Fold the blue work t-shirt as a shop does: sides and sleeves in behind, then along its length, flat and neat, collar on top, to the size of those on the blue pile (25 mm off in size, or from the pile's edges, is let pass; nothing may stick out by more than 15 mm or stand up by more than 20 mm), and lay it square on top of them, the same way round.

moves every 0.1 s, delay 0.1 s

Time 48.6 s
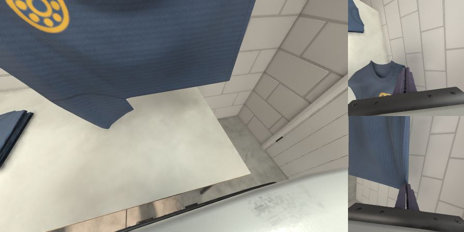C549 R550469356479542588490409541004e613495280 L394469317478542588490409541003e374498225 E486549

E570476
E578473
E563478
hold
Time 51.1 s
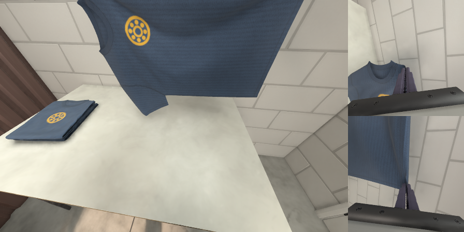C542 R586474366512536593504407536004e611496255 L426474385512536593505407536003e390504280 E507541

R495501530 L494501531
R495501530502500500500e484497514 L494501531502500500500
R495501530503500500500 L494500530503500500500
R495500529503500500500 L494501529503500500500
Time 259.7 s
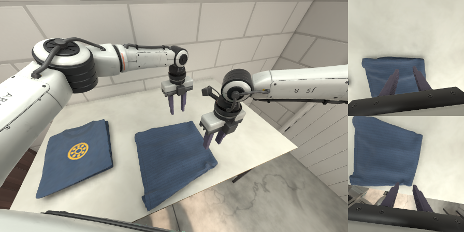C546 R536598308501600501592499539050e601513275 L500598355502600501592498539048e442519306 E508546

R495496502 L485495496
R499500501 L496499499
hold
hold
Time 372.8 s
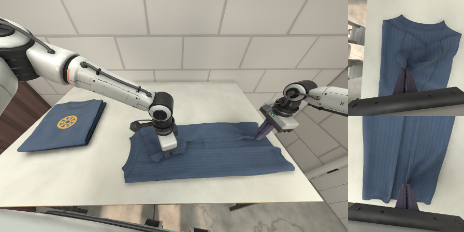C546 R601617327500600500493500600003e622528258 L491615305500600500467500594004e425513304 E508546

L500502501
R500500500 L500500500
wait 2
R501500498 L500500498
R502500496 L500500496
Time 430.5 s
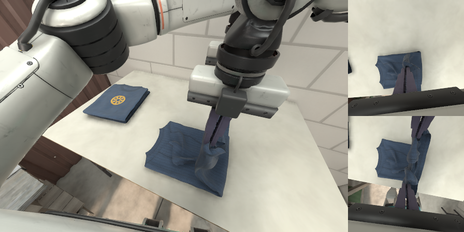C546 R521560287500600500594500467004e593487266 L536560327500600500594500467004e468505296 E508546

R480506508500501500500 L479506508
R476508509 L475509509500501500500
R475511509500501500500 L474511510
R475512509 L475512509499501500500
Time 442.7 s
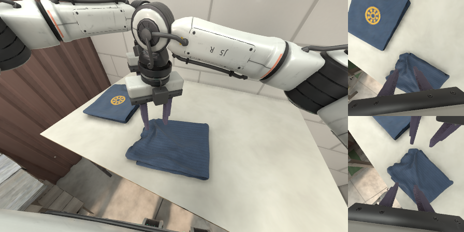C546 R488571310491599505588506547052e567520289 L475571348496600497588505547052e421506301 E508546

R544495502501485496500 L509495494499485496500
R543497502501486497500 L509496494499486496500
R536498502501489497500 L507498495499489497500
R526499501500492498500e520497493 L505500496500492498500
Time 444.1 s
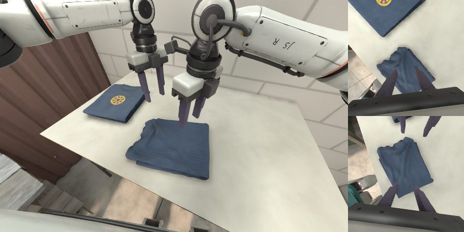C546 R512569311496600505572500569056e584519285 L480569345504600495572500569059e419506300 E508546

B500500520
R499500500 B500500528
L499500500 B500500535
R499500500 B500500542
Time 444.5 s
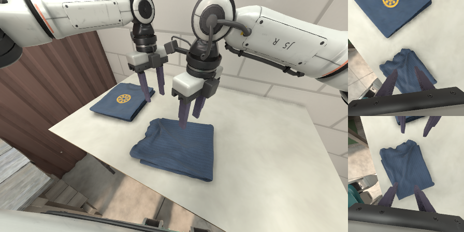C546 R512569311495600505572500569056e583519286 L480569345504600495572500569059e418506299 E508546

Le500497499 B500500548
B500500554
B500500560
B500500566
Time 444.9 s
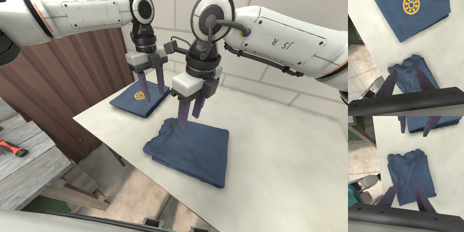C546 R511569311496600505572500569056e582519287 L480569345504600495572500569059e417505298 E508546

R499500501 L499500500 B500500570
B500500574
B500500577
B500500579
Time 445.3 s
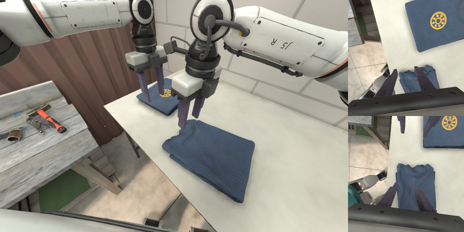C546 R511569312496600505572500569056e581519288 L480569345504600495572500569059e416505297 E508546

B500500581
B500500582
B500500582
B500500581
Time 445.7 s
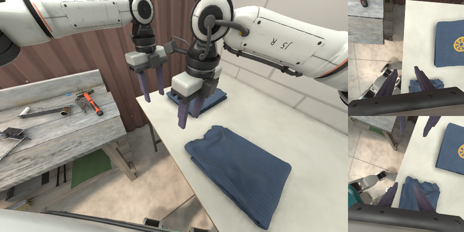C546 R511569311496600505572500569056e581519288 L480569345505600495572500569059e416505297 E508546

L500500499 B500500580
B500500579
B500500576
B500500572
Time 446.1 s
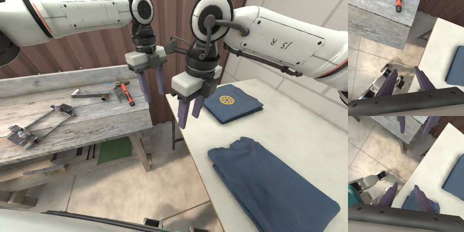C546 R511569311496600505572500569056e581519288 L480569345505600495572500569059e416505297 E508546

B500500568
B500500563
B500500558
B500500552
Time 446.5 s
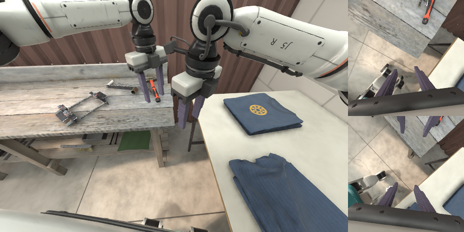C546 R511569311496600505572500569056e582519287 L480569345505600495572500569059e417505298 E508546

B500500545
R501500499 L501500500 B500500538
B500500532
B500500524
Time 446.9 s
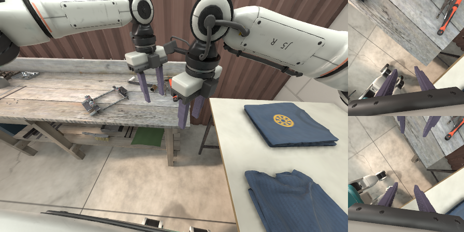C546 R511569311496600505572500569056e584519285 L480569345505600495572500569059e419505300 E508546

B500500516
R501500500 L501500500 B500500509
hold
L501500500
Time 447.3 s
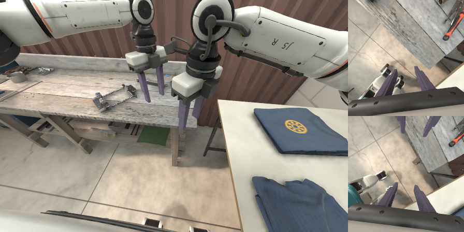C546 R512569311496600505572500569056e584519285 L480569345505600495572500569059e419505300 E508546

hold
hold
hold
B503500500
B510500500
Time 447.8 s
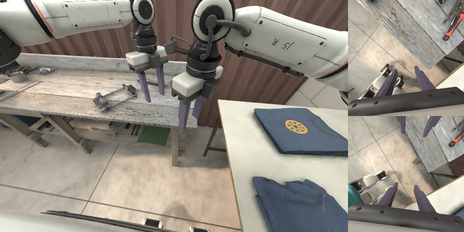C546 R512569311496600505572500569056e584519285 L480569345504600495572500569059e419505300 E508546

B521500500
B533500500
B543500501
B551500501
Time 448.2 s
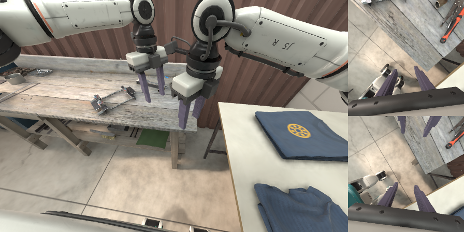C546 R512569311496600505572499569056e584519288 L480569345504600496572500569059e420505303 E508546

B557500500
B562500500
B565500501
B566500501
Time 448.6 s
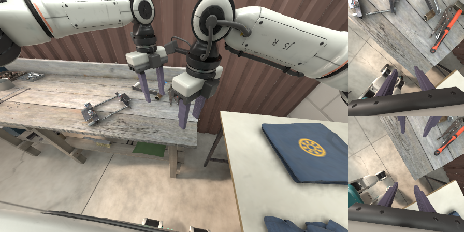C546 R512569311496600505572500569056e584519289 L480569345504600495572500569059e420505304 E508546

B564500500
B561500500
B556500501
B549500501
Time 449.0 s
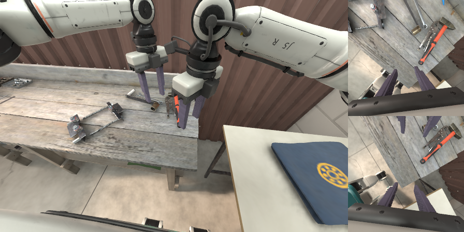C546 R512569311496600505572500569056e584519288 L480569345504600495572500569059e420505303 E508546

B540500500
B531500500
B520500500
B509500500
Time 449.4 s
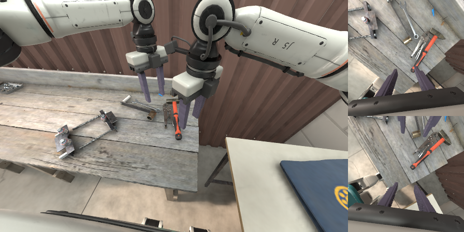C546 R512569311495600505572500569056e584519285 L480569344504600495572500569059e419505300 E508546

B501500498
B499500495
B500500490
B500500484
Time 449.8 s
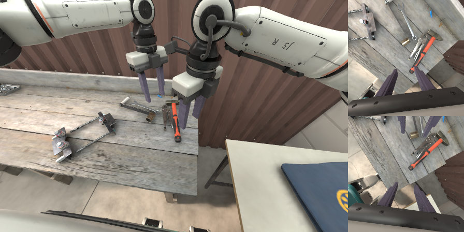C546 R512569311496600505572500569056e584519285 L480569345504600495572500569059e420505301 E508546

B500500479
B501500474
L501500500 B501500470
B500500466
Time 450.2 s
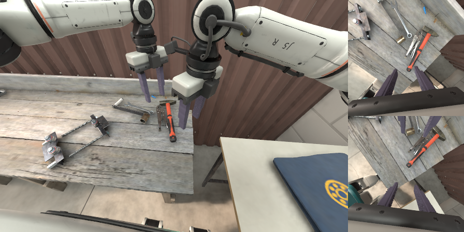C546 R512569311496600505572500569056e585519284 L480569345504600495572500569059e421505301 E508546

R501500500 B500500461
B500500456
B500500452
L501500500 B500500449
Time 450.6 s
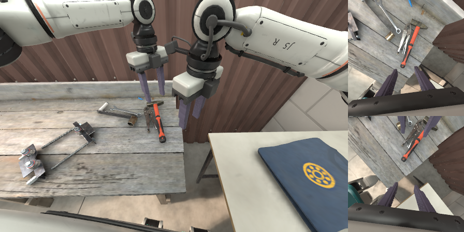C546 R512569311496600505572500569056e586519283 L480569345504600495572500569059e421505301 E508546

B500500445
B500500441
B500500438
B500500434
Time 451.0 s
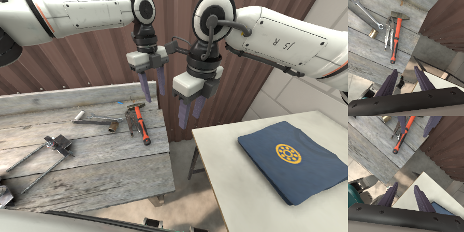C546 R512569311495600505572500569056e584519285 L480569345504600495572500569059e420505300 E508546

B500500431
R501500499 B500500428
B500500426
B500500424
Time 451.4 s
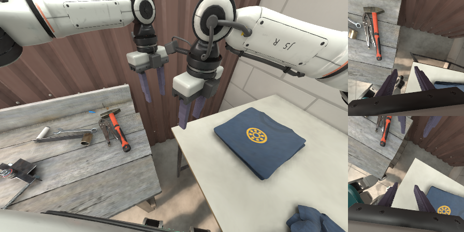C546 R512569311495600505572500569056e587519282 L480569345504600495572500569059e422505302 E508546

B500500422
B500500419
L501500500 B500500418
B500500417
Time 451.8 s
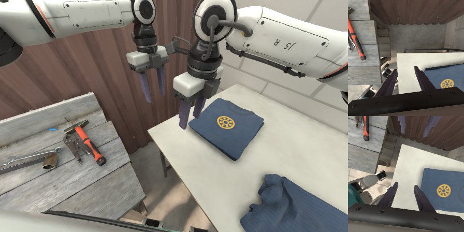C546 R512569311495600505572500569056e587519282 L480569345504600495572500569059e423505302 E508546

B500500416
B500500415
B500500414
B500500414
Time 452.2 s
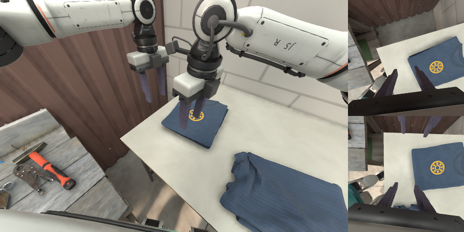C546 R512569311495600505572500569056e587520282 L481569345504600495572500569059e423505303 E508546

B500500414
B500500415
B500500416
B500500417
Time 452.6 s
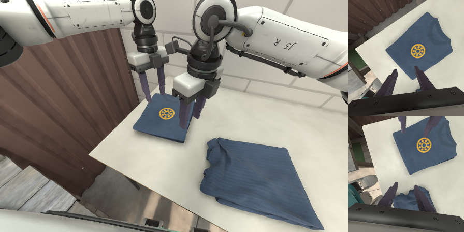C546 R512569311495600505572500569056e585520285 L481569345504600495572500569059e420505300 E508546

B500500418
B500500419
B500500420
B500500423
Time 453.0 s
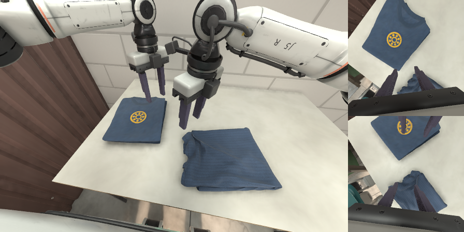C546 R512569311495600505572500569056e587520282 L481569345504600495572500569059e423505302 E508546

B500500425
B500500428
B500500431
B500500434
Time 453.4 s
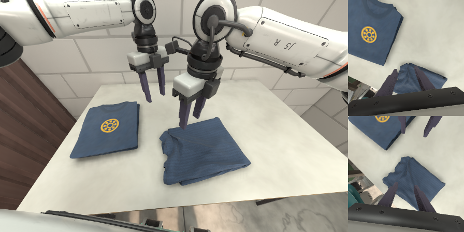C546 R512569311495600505572500569056e586519282 L481569345504600495572500569059e422505302 E508546

L499500500 B500500436
B500500440
B500500444
B500500447
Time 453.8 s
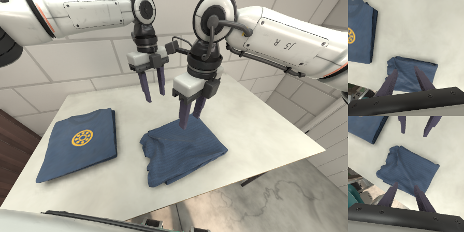C546 R512569311495600505572500569056e586519283 L480569345504600495572500569059e422505302 E508546

B500500451
B500500456
R499500501 B500500460
L499500500 B500500464
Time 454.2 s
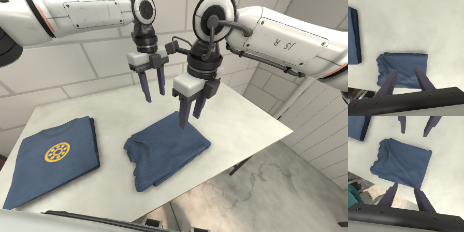C546 R512569311495600505572500569056e585519284 L480569345504600495572500569059e421505301 E508546

B500500469
B500500474
B500500478
B500500483
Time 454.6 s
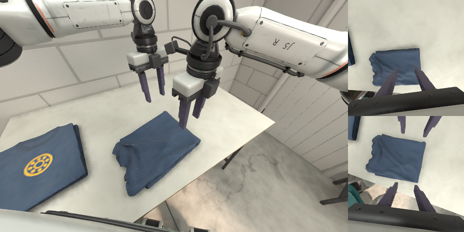C546 R512569311495600505572500569056e585519284 L480569345504600495572500569059e420505301 E508546

R499500500 L499500500 B500500488
B500500493
hold
hold
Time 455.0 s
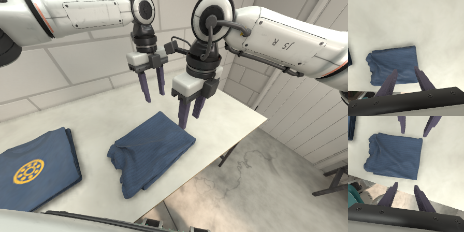C546 R512569311495600505572500569056e584519285 L480569345504600495572500569059e419505300 E508546

R500501501500500500505 L500501501
R500505506 L502505504
R500512511500500500510 L504512507500500500508
R500519517 L505519512
